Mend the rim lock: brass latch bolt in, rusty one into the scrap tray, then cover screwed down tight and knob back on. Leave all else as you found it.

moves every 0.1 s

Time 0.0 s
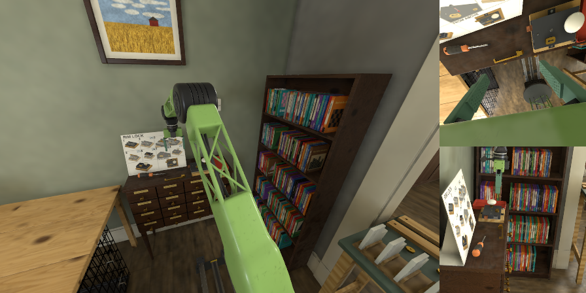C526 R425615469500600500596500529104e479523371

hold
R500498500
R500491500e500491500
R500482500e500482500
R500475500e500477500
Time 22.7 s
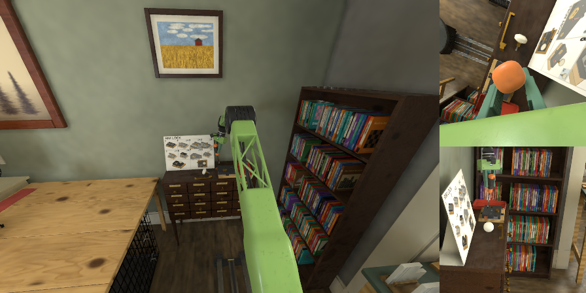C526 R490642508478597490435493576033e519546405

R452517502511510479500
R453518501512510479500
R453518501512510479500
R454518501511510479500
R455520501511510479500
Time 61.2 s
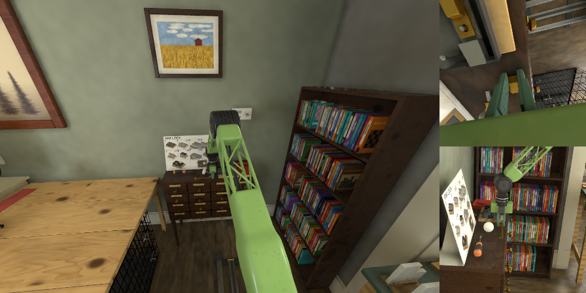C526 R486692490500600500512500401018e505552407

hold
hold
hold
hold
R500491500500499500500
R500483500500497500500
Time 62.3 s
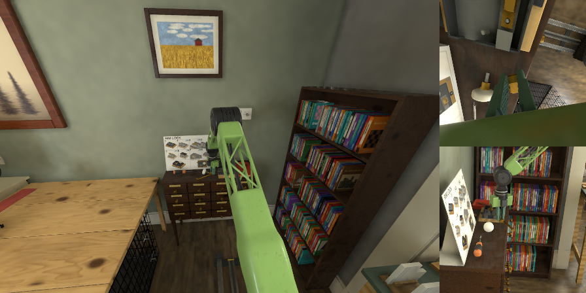C526 R486683492500600500558500419017e506547404

R501494506500469500500
R502494507500469500500
R502494508500468500500
R502495508499468500500
R503496508499468500500
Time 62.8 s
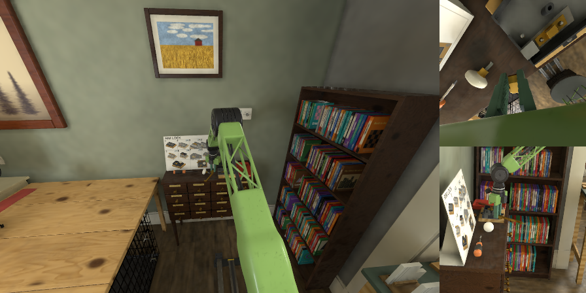C526 R487680496500600500594500465017e507548405

R503496508500468500500
R503495509500468501500
R502496509500468500500
R502498509500469500500
R502497508500469500500
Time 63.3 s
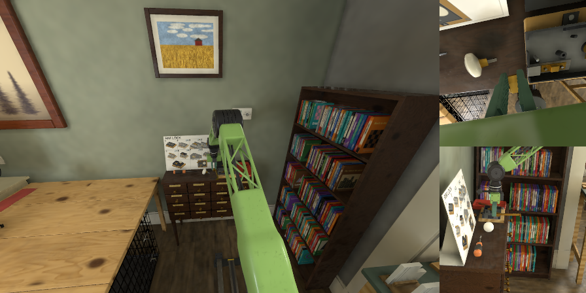C526 R488679501500600500597500524017e508551407

R503496509500468500500
R502497509500468500500
R502498509500468500500
R503498509500468500500
R503498509500468500500
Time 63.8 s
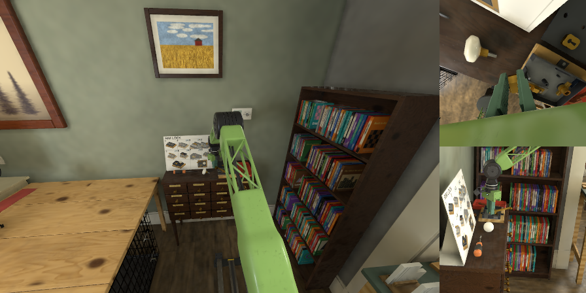C526 R490677506500600500566500575017e509553409

R502499509500468500500
R502500509500468500500
R502500509500468500500
R502501509500469500500
R502503508500473499500
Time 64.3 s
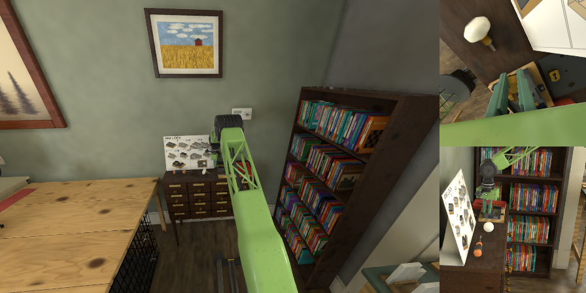C526 R491678511500600500514500599017e510557411

R502505505500478499500
R501504503500485500500
R501503502500491500500
R501503501500496500500
R500502500
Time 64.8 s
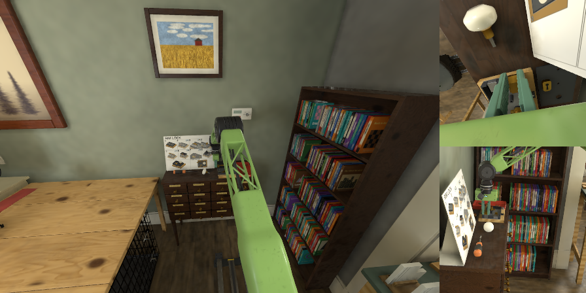C526 R491680512500600500493500600017e510560413

hold
hold
R500499500500499500500
hold
hold
hold
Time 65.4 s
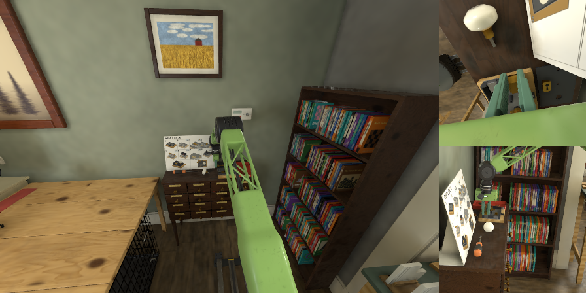C526 R491680512500600500492500600017e510560413

R502503500501500496500
R503506500501500493500
R501507500
R500506501
R499506500
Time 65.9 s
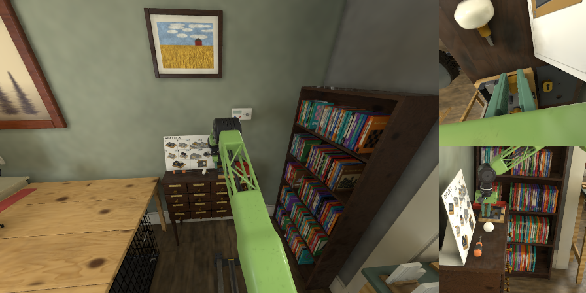C526 R492683512506600500493500600017e508561414

R498506500
R498505500
R499505500500500501500
R500506500500500503500
R500506500500500504500
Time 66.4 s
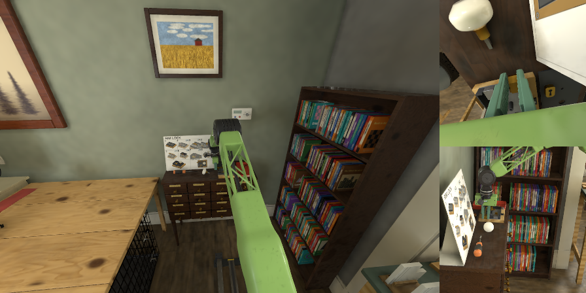C526 R491686512503600500492500600017e508563415

R501503500500500503500
hold
hold
hold
R500501500500500500511
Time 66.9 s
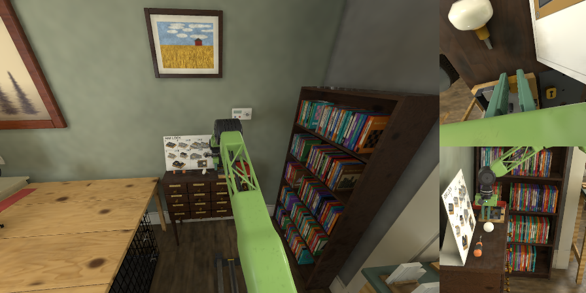C526 R491687512501600500492500600017e509563415

hold
hold
hold
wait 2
R500493500
R500484500500500500503
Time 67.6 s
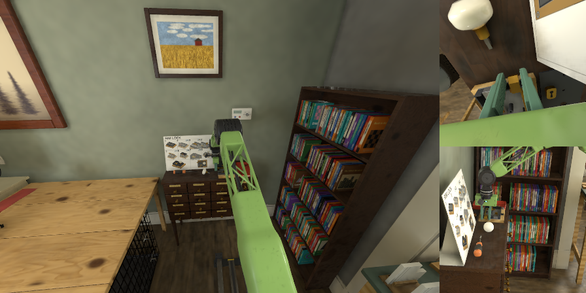C526 R491686512501600500492500600028e510563414

R502475500
R506474502
R518481512
R529491523
R533503532
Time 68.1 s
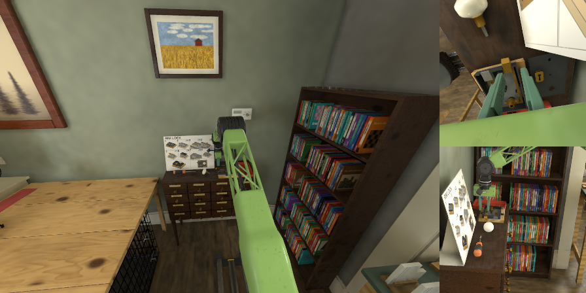C526 R498676517501600500492500600031e514561414

R529509535
R522515532
R515517525
R508514514
R504510506
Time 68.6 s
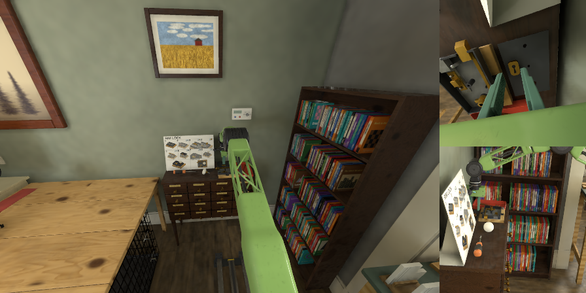C526 R509682531501600500492500600031e520578424

hold
R500502501
hold
hold
R499506500500500501500
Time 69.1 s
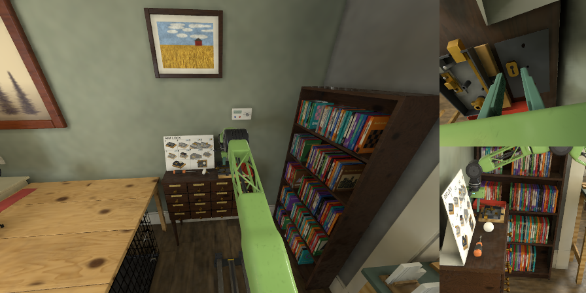C526 R509684532501600500492500600031e521579424

R499512500
R500516500
R500514500
R500511500
R500508500
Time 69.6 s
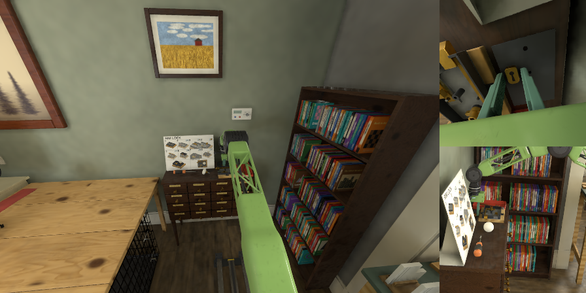C526 R509690532500600500492500600031e521582426

hold
R500501500
R500500500500500500469
hold
hold
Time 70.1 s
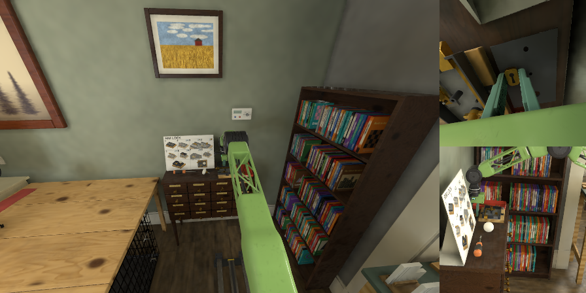C526 R509691532500600500492500600022e521582426

hold
hold
hold
hold
hold
R500491500
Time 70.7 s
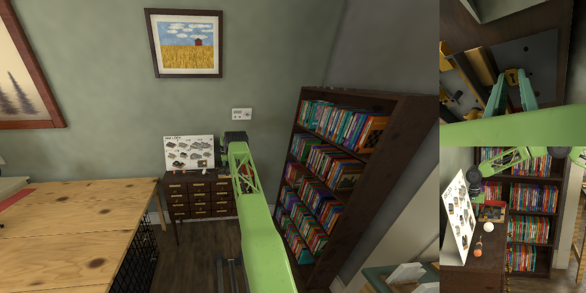C526 R509691532500600500492500600021e521582426

R500481500
R500470498
R500464493
R500467476
R501475459
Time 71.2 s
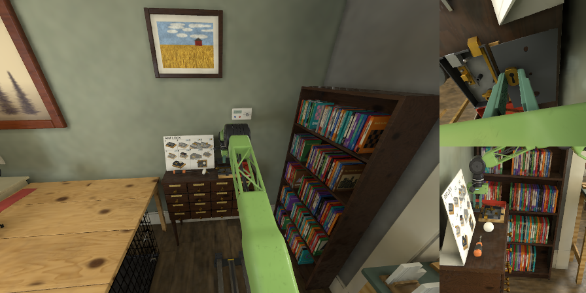C526 R509677525500600500492500600021e521571420

R502487449
R502495448
R501501453
R501502462
R501505476
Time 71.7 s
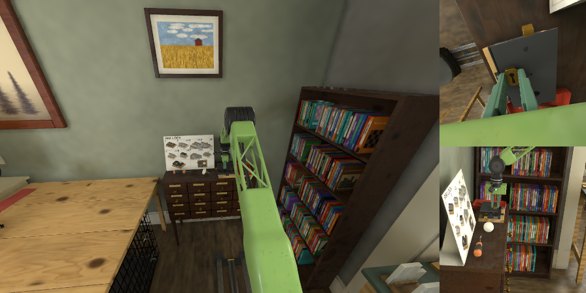C526 R510676501500600500492500600021e521548407

R501505488
R500504496
R500501499
hold
R501500500
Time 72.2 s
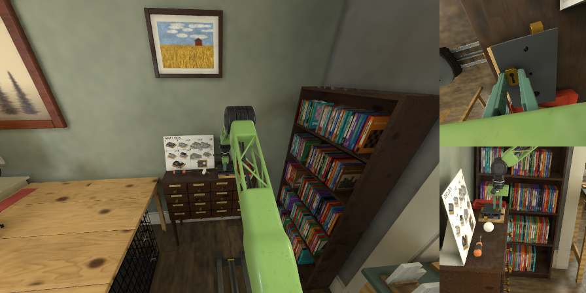C526 R510678499500600500492500600021e521547406

hold
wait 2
R501499500501500500500
R501501500
R501502500
R500503500
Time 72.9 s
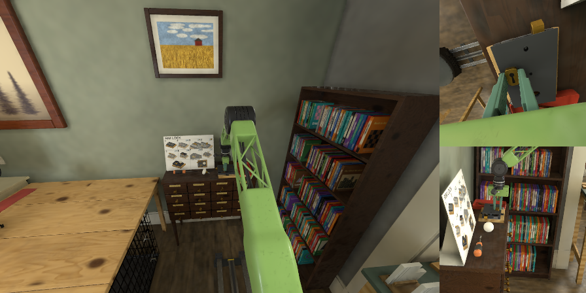C526 R510679499499600500492499600021e522547406

R500502500
R500502500
R500503500
R500503500
hold
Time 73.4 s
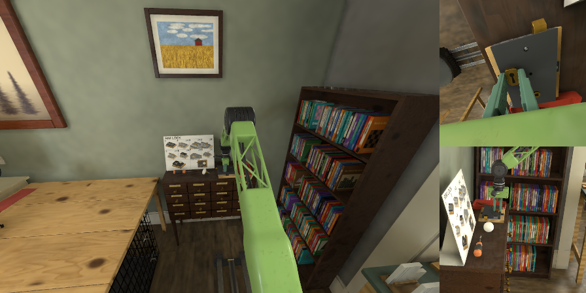C526 R510681499500600501492499600021e521548407

R500500500
hold
hold
R500501500500500500510
R500501500500500500507
hold
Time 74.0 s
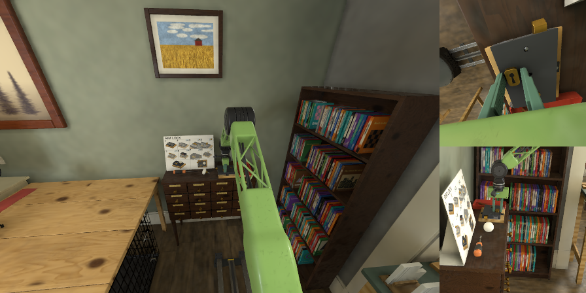C526 R510681499500600501492499600029e521548407

hold
hold
hold
R500492500
R501484500500501500484
R507478499500506500500
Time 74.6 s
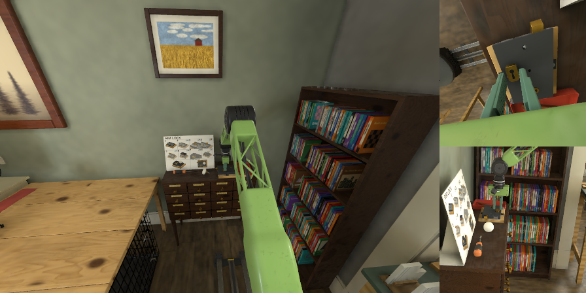C526 R511677499500600501494499600020e522546406

R515478497500513500500
R527486494500520500500
R535497492500525500500
R539506493499527500500
R538507492499527500500
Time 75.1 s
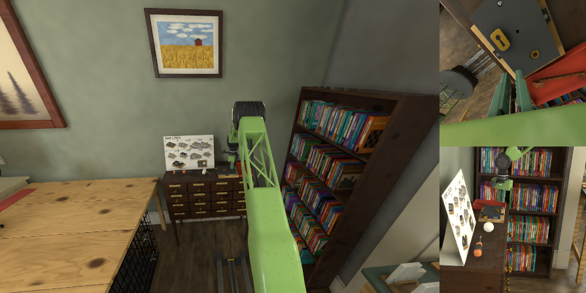C526 R527673496500600500535500594013e530541403

R533510494500524500500
R525511495500519500500
R515510497500512500500
R507507499500506500500
R502504500
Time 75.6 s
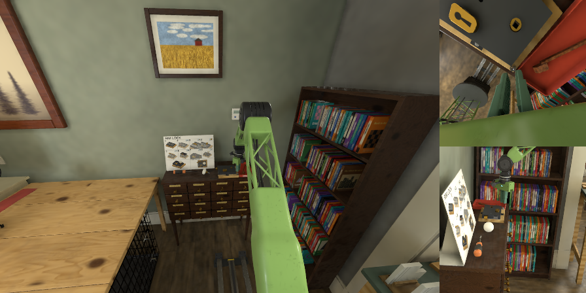C526 R537678494499600500557500582013e537542404

R501503500
hold
hold
hold
R499505500
R498510500500499499500
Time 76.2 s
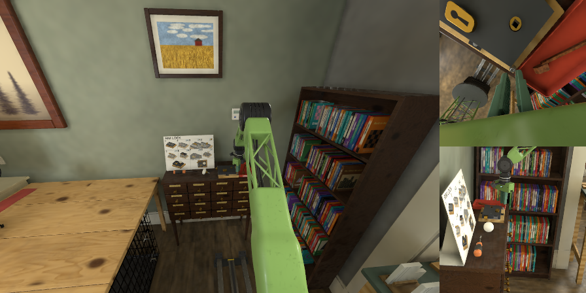C526 R537680494500600500557500582013e537543404

R498513500
R499512500
R501510500
R500508500
R500504500
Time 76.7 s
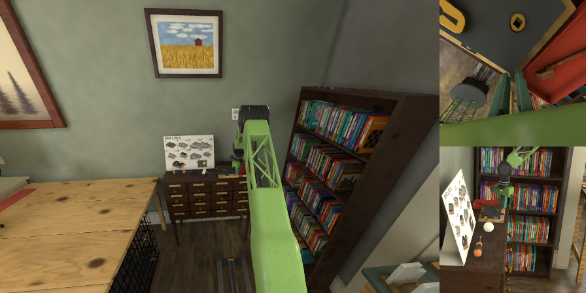C526 R536685494500600500556500583013e537546407

R500502500
R500501500500500500487
hold
hold
hold
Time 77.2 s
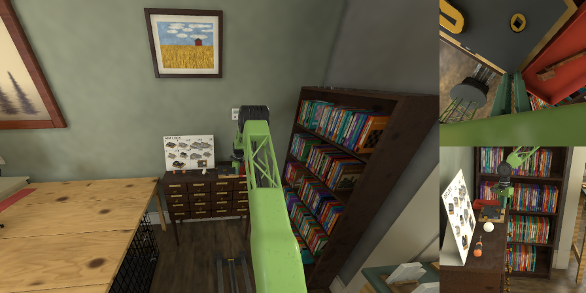C526 R536686494500600500556500583008e537546407

hold
hold
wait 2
R500493500
R500486500
R499479500
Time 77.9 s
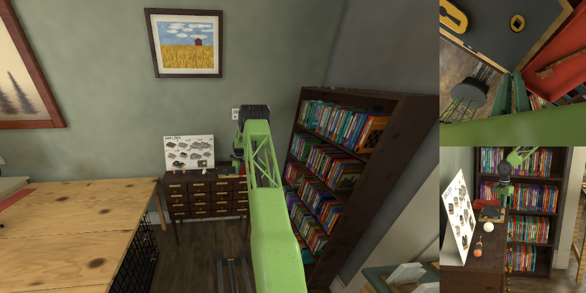C526 R536683494500600500556500583007e537544406

R496478502500497500500
R483480509500486500500
R469485517500475500500
R461492521499470500500
R461496522500469500500
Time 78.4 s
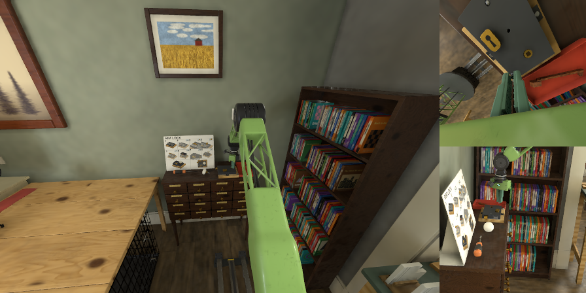C526 R525674500500600500528500596007e530544405

R465499519500472500500
R471500515500477500500
R480502511500485500500
R488504507501492501500
R494503503
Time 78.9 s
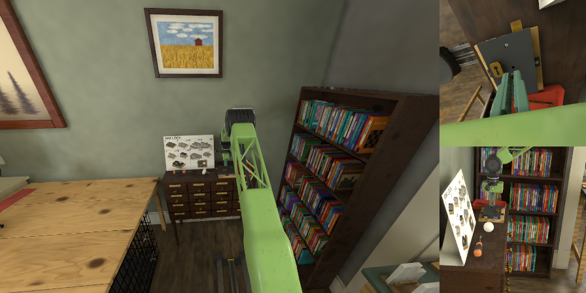C526 R512674507500600500493500600007e522551409

hold
R500501500500500500500
hold
hold
hold
R500506501
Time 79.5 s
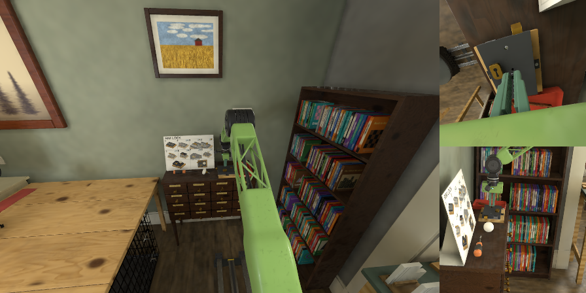C526 R511675507500600500492500600007e522551409

R500511501500501500500
R500513500
R500510499
R500508500
R500507500
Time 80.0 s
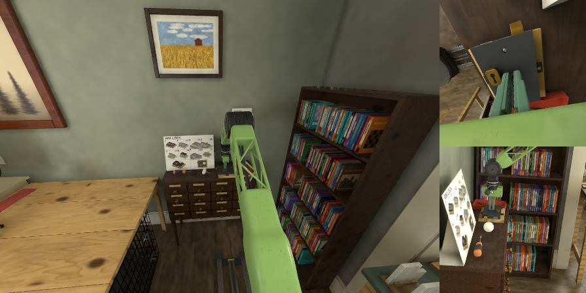C526 R511681507500600500493500600007e522554411

R500504500
R500502500
R500501500
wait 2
R500501500499500500510
R500501500499500500505
